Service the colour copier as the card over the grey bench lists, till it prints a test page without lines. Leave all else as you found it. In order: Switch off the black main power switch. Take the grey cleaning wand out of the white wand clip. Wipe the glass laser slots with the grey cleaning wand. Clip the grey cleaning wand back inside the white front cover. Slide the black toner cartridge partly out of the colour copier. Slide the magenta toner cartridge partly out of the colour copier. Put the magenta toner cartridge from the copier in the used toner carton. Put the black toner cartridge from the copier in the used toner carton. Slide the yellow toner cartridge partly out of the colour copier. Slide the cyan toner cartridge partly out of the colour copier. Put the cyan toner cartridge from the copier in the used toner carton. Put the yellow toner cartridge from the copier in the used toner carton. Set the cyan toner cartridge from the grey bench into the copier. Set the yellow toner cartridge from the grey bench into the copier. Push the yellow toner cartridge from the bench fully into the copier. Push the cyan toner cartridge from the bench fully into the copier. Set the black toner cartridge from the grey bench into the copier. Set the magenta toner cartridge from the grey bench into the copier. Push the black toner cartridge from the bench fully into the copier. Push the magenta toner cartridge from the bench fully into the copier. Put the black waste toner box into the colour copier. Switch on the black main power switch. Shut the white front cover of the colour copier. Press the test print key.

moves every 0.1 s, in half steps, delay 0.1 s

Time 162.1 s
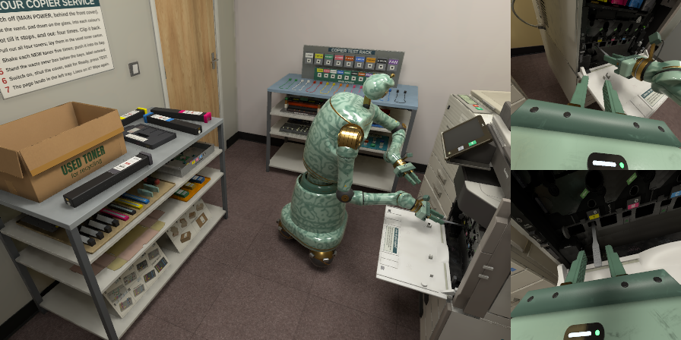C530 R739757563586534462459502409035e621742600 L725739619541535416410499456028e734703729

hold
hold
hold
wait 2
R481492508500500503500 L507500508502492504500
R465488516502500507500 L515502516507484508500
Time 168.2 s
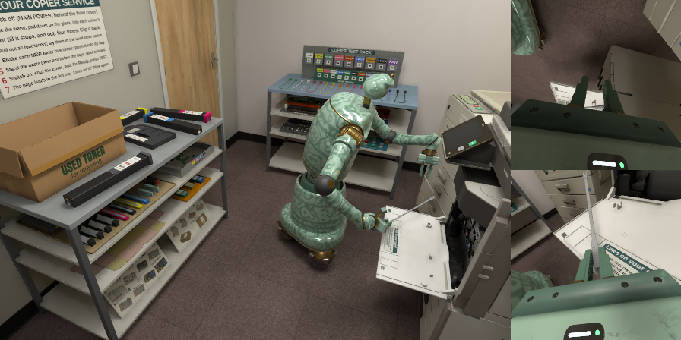C530 R675764569579539547551502414012e580693545 L751747650483592464591501460028e724717729

R582460537498472499500
R587464541497474500500
R589474542496474502500
R589484542495474504500
R588500539492472504500
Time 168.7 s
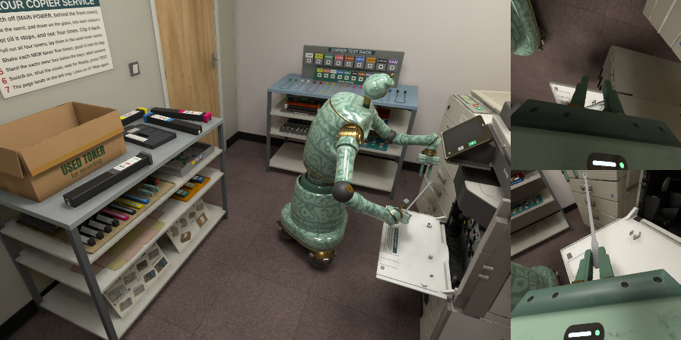C530 R697756579563540566572502430012e600698539 L751747650483592465591501459028e724717729

R586514533489472504500
R579530525488470506500
R566540515488470506500 L500504500
R548536509491476506500 L499526502
R531526506492484504500 L499550502
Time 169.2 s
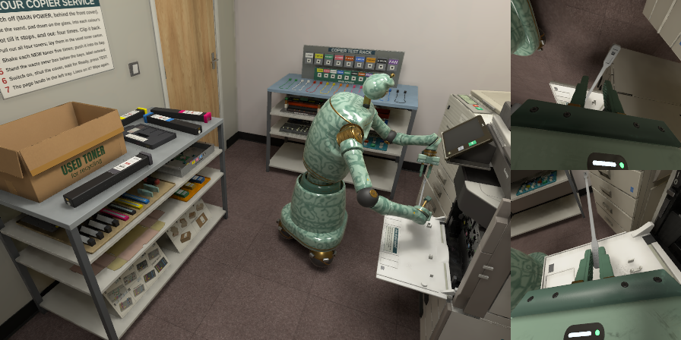C530 R719762587540549577588501453012e630707543 L751748650483592465591501459028e724717729

R513514502 L498554499
R503504500498498499500 L500546500
L499526502
hold
hold
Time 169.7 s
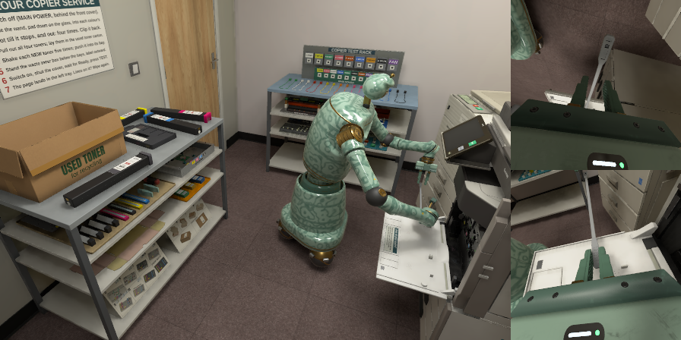C530 R723766588533553578592501460012e639708546 L751760650483592465591501459028e719722728

hold
hold
B500495500
B501486500
B502476500
B502466500
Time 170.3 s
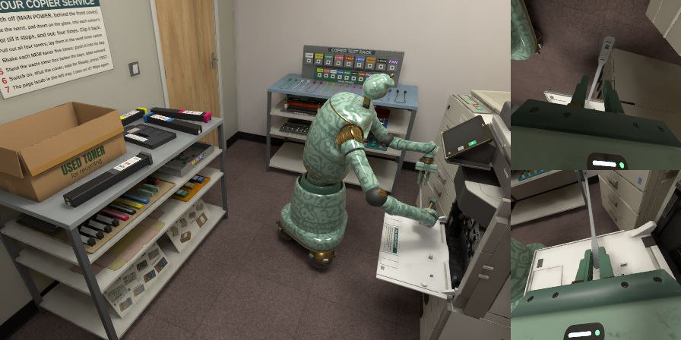C530 R722766585534553578592501460012e638708543 L750760648483592464591501459028e718722726

B502458500
B503450500
B504444500
B504440500
B504436500
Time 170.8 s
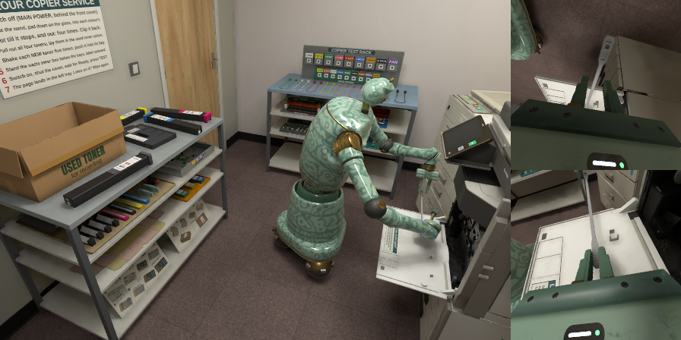C530 R714766562534553578592501460012e629708521 L741760625483592464591501459028e709722703

B504433501
B504433501
B504434500
B504437500
B504441500
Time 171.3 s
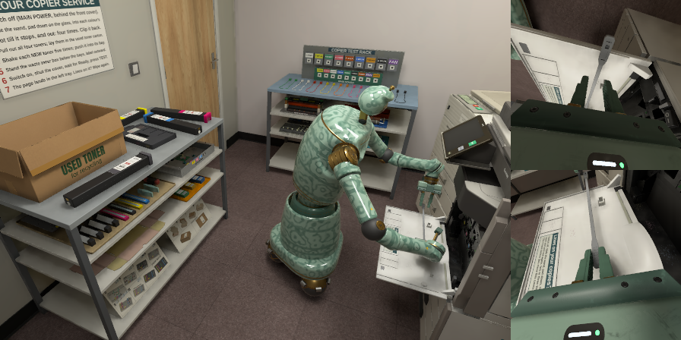C530 R701766529533553578592501460012e616708487 L728760591483592464591501460028e696722669

B504446500
B503453500
B502461500
B502470500
B502479500
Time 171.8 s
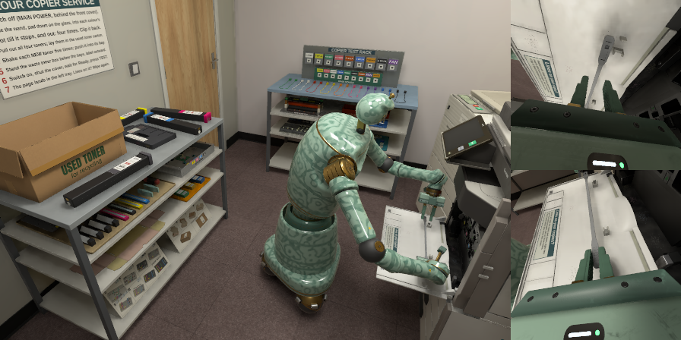C530 R691766502533552578592501460012e606708460 L718760565483592465591501460028e686722643

B501489500
hold
hold
hold
hold
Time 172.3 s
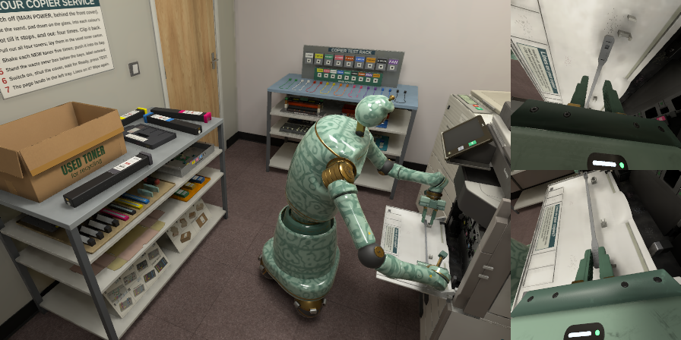C530 R689766497533553578592501460012e604708455 L716760560483592464591501460028e684722637

hold
hold
R507504500 L516512495
R517508501 L532528487
R524512501 L532538487
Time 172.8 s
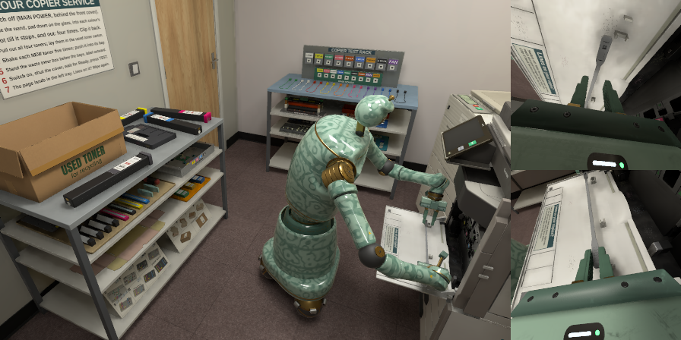C530 R690766497533552578592501460012e605708455 L719762559483592464591501460028e685722636

R527514501 L520542490
R523510500 L509534494
R517506501 L501524498
R507502500501500498500 L498510499
R500500500
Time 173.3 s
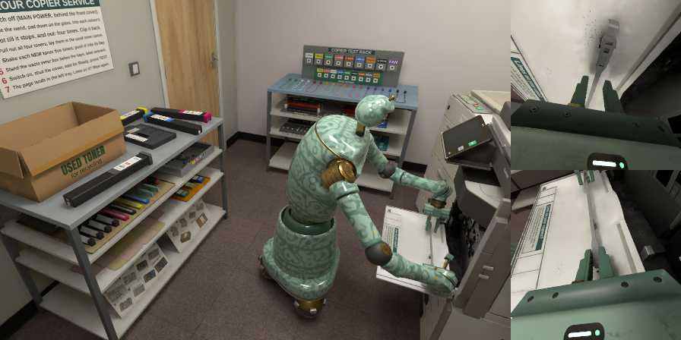C530 R696769497533552578592501460012e613710460 L723771557483592465591502460028e684723630

hold
hold
L499498502501500498472
hold
hold
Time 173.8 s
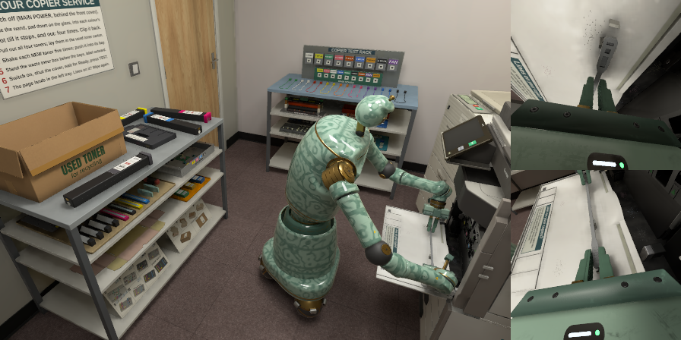C530 R696770497534552579592501460012e613710460 L722771556483592465591501460007e684723630

L500500500
hold
R500498500
hold
hold
R496502502506500512500 L496502502504500511500
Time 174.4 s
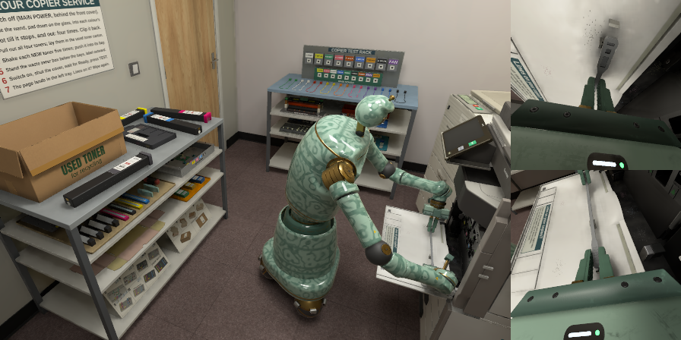C530 R696770497534552579592501460012e613710460 L723771556483592465591501460007e684723630

R493506502510500523500 L495504504509500522500
R496508502509500522500 L496506502507500520500
R499506502506500515500 L499508502505500514500
R503506500501500508500 L503508500
R507504498 L506508499
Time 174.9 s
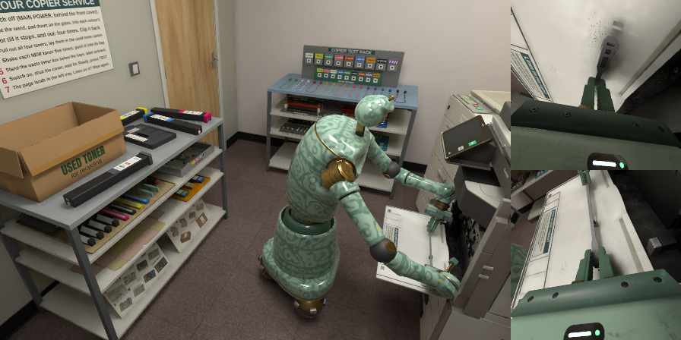C530 R696771497527550583590517460012e618710463 L722772557470591471590516460007e688720625

R508502496 L507508498
R505506496498500496500 L505506496498500496500
R502506497492500487500 L504506498495500486500
R500506500489500479500 L503508500491500478500
R496506502492500481500 L499508502492500481500
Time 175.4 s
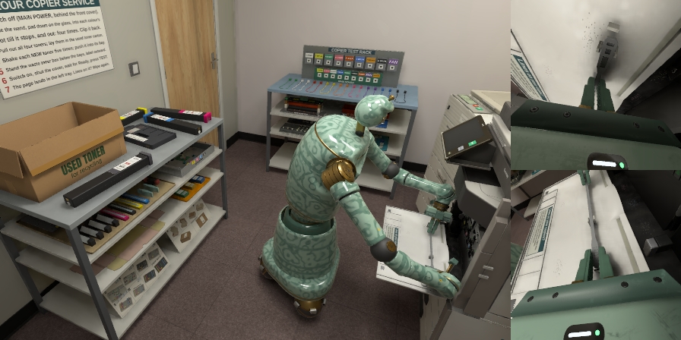C530 R697772497529551581591510460012e619710464 L723773556475591468591510459007e687720625

R495506504494500488500 L495506504495500486500
R495500506 L497506508496500492500
R497498510 L499504512
R504502508 L504508508
R507504500 L506510502
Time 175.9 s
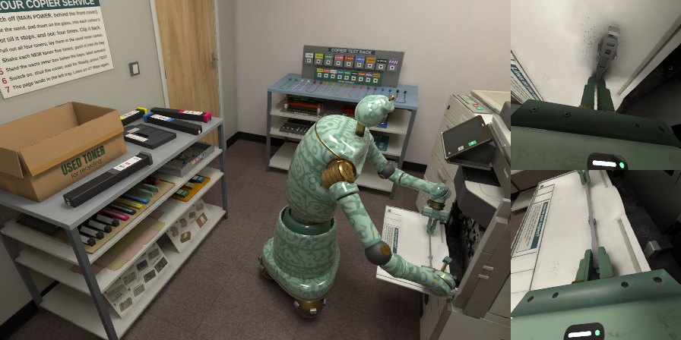C530 R696773498534552579591502459012e614712462 L723774557483592464591501459007e683723630

L503510500
R497504500 L500510500
R497502500500500500500 L497510500
R497500500
L499508502
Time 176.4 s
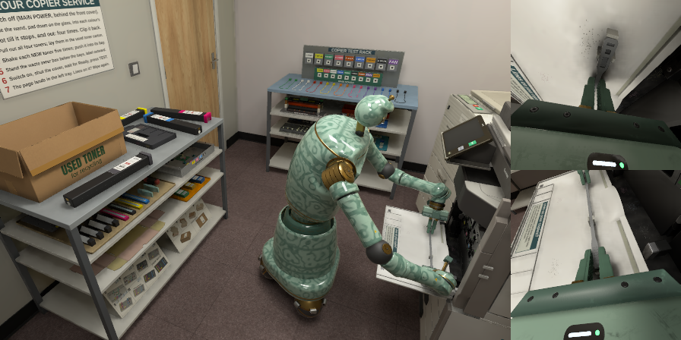C530 R697773498534552579592502460012e615711463 L723774557483592464591501459007e683724630

L499504502
L500502500
R498498499
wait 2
R498498499501500498518 L500502500501500498523
L499502502
hold
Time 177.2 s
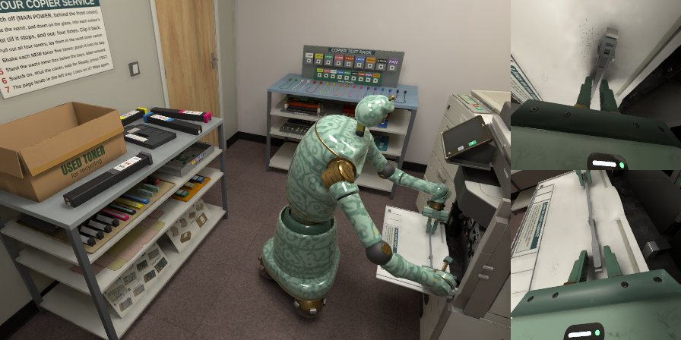C530 R696773497534552579591502460030e614711462 L723775557483592464591501459029e683724630

R500498503
hold
hold
hold
R498470499 L500470500
R497444500500504500540 L498446499502504497540
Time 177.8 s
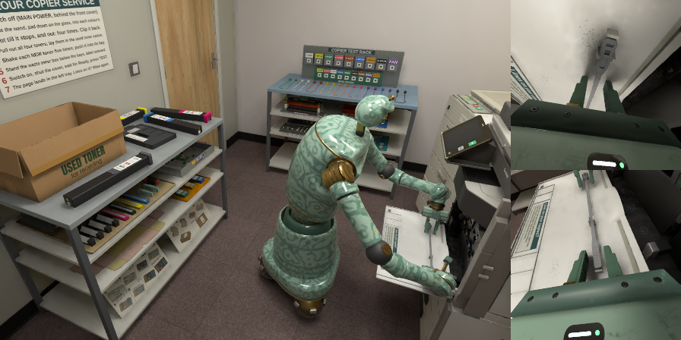C530 R697773498534551579592502460030e614711462 L723775557483592464591501459030e683724630

R490440500502516497540 L494454501508512489540
R483452502506528495540 L490482503515520481536
R483462502508532493515 L492496501517522478500e499502492
R486468505508534493500 L494500501515524476500
R489476504508534493500 L496504505515524476500
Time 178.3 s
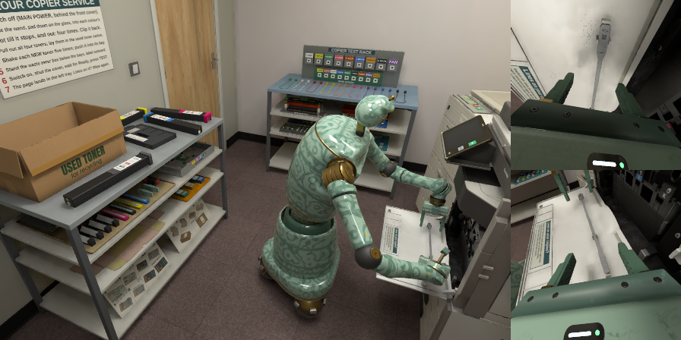C530 R694760498549548573583500444078e600709454 L722766557491596474585494448078e685721631

R490480503506534492500 L500504507515522476500
R492482501506534492500 L504504508517522478500
R493484502505534494500 L507504508517522478500
R495488504502528494500 L505502506512520481500
R498488506502524494500e502470481 L504502508509516484500
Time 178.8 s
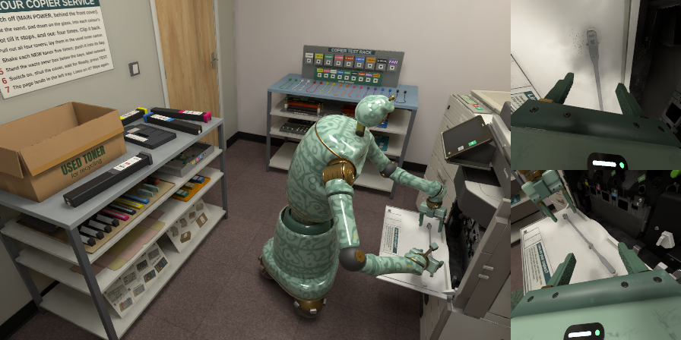C530 R692754499573541555561499421078e586708452 L722768559509599489569486429078e686722630

R499488504505522494500e527442468 L504502508509514484500
R496486505506522492500e547428465 L505502506511516483500
R494490498503528492500e540446477 L510502507512518481500
R492496494500532493500e519480495 L511502508511520478500
R491496498500532493500e506508505 L511500508512520474500
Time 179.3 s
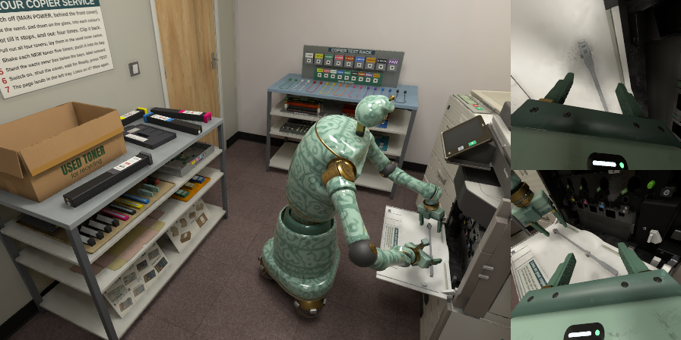C530 R691751500586534538541499409078e592695445 L724769561524597496554484417078e685722631

R492496501502534491500e502526511 L510500507512520474500
R492498504502534491500 L510502507512522474500
R493496502503534490500 L510500507512522474500
R490498503501534488500 L508498506511522473500
R489500504498534489500 L508498503511520473500
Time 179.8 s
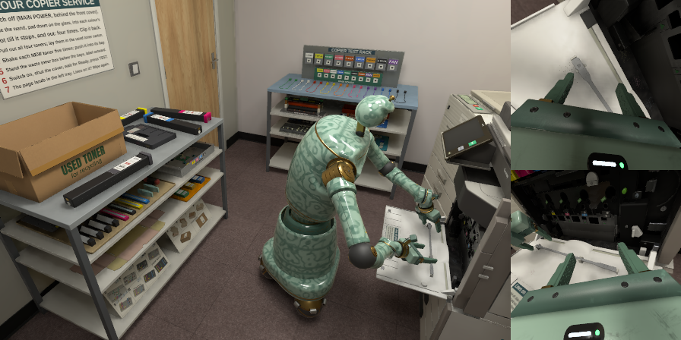C530 R689751500596526509510499401078e593701448 L727769563546589500532483407078e685722634

R489500504500534487500 L506498502509520472500
R486502505498534486500 L503496500509520472500
R482506504498534486500 L501496498507520470500
R478510506498532483500 L498494496507520470500
R474516508496530482500e494554558 L495492494505520471500
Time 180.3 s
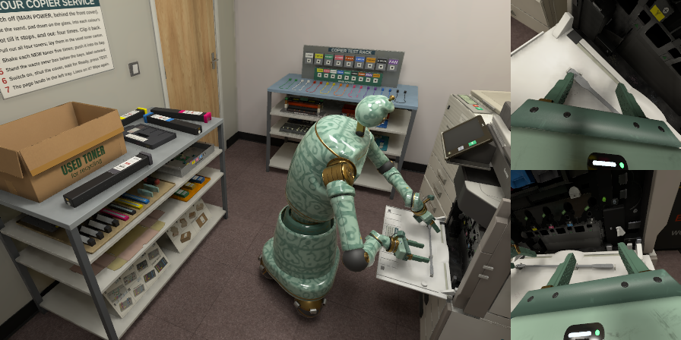C530 R686752500596515478478499402078e592717459 L729769563568573495508486401078e685721638

R472516511495526484500e493548555 L490492490505520471500
R473514512494518485500 L485490486503520470500
R481512508496510489500 L481488483501518468500
L476488479501518468500
L469486474501518468500
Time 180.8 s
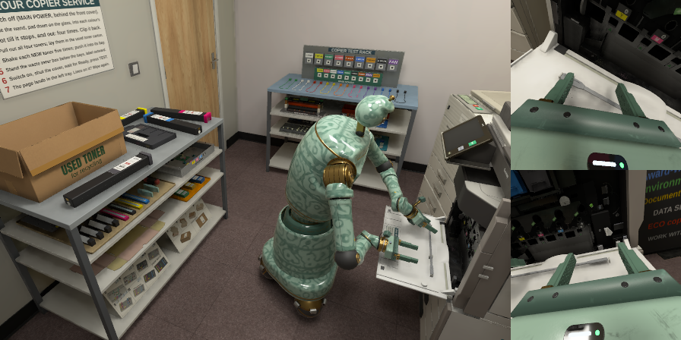C530 R679756503591501459459500409078e589728471 L725766560584552484487490401078e683722640

L463484472499518469500
L454482468497518468500
L445480460497516468500
L438478456494514468500
L429474448494516468500e477520457
